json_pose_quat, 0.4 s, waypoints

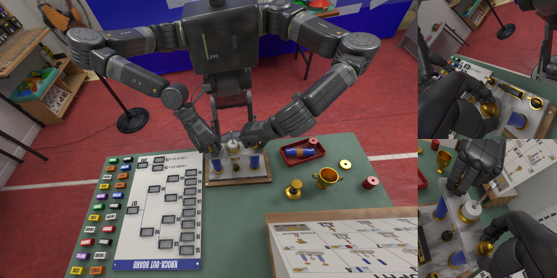R 450 -73 1066, -1 0 -100, 78 62 0, 21, tips 13 29 124, 24 65 125, 6 64 125, -10 42 56, -22 41 51. L 450 77 1066, 0 -1 -100, 52 85 -1, 20, tips 16 -28 124, 24 -63 126, 7 -64 125, -10 -43 56, -22 -41 51. Base. Camera 831 22 1641, -59 -15 -80, 0 98 -18
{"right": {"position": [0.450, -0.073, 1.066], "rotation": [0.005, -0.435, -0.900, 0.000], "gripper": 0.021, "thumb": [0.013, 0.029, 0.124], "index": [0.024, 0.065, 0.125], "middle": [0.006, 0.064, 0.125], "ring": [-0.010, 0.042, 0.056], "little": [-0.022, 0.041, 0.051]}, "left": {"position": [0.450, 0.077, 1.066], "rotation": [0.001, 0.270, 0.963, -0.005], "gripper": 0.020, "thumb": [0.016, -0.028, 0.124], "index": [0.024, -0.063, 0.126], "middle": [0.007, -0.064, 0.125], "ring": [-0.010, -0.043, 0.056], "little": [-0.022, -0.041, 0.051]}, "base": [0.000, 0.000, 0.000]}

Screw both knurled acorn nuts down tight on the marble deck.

{"right": {"rotation": [0.002, -0.738, -0.675, -0.002], "gripper": 0.006, "thumb": [0.020, 0.047, 0.119], "index": [0.023, 0.056, 0.123], "middle": [0.006, 0.057, 0.123], "ring": [-0.010, 0.043, 0.055], "little": [-0.022, 0.042, 0.051]}, "left": {"position": [0.450, 0.076, 1.066], "rotation": [0.003, 0.609, 0.793, -0.001], "gripper": 0.006, "thumb": [0.016, -0.045, 0.118], "index": [0.022, -0.053, 0.123], "middle": [0.006, -0.057, 0.122], "little": [-0.021, -0.041, 0.051]}}
